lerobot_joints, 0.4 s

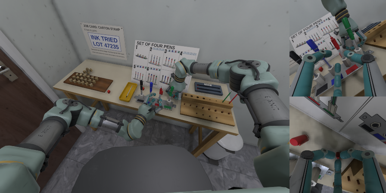R joints 88 26 -115 63 -102 77 -57, 610 -232 10, 0 0 -100, -34 -94 0, 15, tips 0 -15 132, 14 8 132, -13 8 132. L joints 65 15 -119 102 -21 -83 -128, 535 -91 83, 82 -57 0, -57 -82 0, 37, tips 0 26 146, 23 -13 147, -23 -13 146. Torso joints 362. Base. Camera 106 -5 594, 66 -3 -75, -5 -100 0
{"right_j1.pos": 87.5, "right_j2.pos": 26.5, "right_j3.pos": -114.9, "right_j4.pos": 63.5, "right_j5.pos": -101.8, "right_j6.pos": 77.3, "right_j7.pos": -56.7, "right_grip.pos": 10, "right_thumb_x.pos": 0.0, "right_thumb_y.pos": -15.2, "right_thumb_z.pos": 132.0, "right_index_x.pos": 13.5, "right_index_y.pos": 7.6, "right_index_z.pos": 132.1, "right_middle_x.pos": -13.1, "right_middle_y.pos": 8.2, "right_middle_z.pos": 132.0, "left_j1.pos": 65.4, "left_j2.pos": 15.0, "left_j3.pos": -119.2, "left_j4.pos": 102.2, "left_j5.pos": -21.4, "left_j6.pos": -82.7, "left_j7.pos": -128.0, "left_grip.pos": 26, "left_thumb_x.pos": 0.0, "left_thumb_y.pos": 26.4, "left_thumb_z.pos": 146.5, "left_index_x.pos": 22.9, "left_index_y.pos": -13.0, "left_index_z.pos": 146.6, "left_middle_x.pos": -23.0, "left_middle_y.pos": -13.3, "left_middle_z.pos": 146.3, "t1.pos": 361.6, "forward.pos": 0.0, "left.pos": 0.0, "turn_left.pos": 0.0}

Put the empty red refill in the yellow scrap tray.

{"right_j1.pos": 98.5, "right_j2.pos": 27.9, "right_j3.pos": -114.5, "right_j4.pos": 67.5, "right_j5.pos": -100.7, "right_j6.pos": 87.9, "right_j7.pos": -41.6, "right_grip.pos": 9, "right_thumb_x.pos": 0.0, "right_thumb_y.pos": -14.3, "right_thumb_z.pos": 132.3, "right_index_x.pos": 12.4, "right_index_y.pos": 7.5, "right_index_z.pos": 132.0, "right_middle_x.pos": -13.0, "right_middle_y.pos": 7.2, "right_middle_z.pos": 132.2, "left_j1.pos": 65.4, "left_j2.pos": 15.0, "left_j3.pos": -119.2, "left_j4.pos": 102.2, "left_j5.pos": -21.4, "left_j6.pos": -82.7, "left_j7.pos": -128.0, "left_grip.pos": 26, "left_thumb_x.pos": 0.0, "left_thumb_y.pos": 27.0, "left_thumb_z.pos": 146.3, "left_index_x.pos": 22.8, "left_index_y.pos": -13.0, "left_index_z.pos": 146.6, "left_middle_x.pos": -23.6, "left_middle_y.pos": -13.3, "left_middle_z.pos": 146.4, "t1.pos": 361.7, "forward.pos": -0.1, "left.pos": 0.1, "turn_left.pos": 0.0}
